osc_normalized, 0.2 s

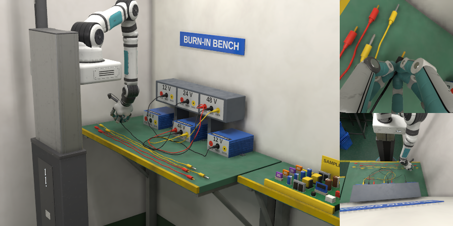R 421 335 70, 9 63 -77, 90 -38 -20, 8, tips 0 -12 145, 10 -4 145, 6 8 145, -6 12 146, -11 -6 146. Base. Camera -895 -1759 752, 60 76 -25, 78 -62 1

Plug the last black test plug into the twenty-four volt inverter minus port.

[0.034, -0.020, 0.071, 0.009, -0.008, -0.185, 1.00, 0.000, 0.000, 0.000, 0.000, 0.000, 0.000, 0.000, 0.000, 0.000, 0.000, 0.000, 0.000, 0.000, 0.000, 0.000, 0.000, 0.000, 0.000]
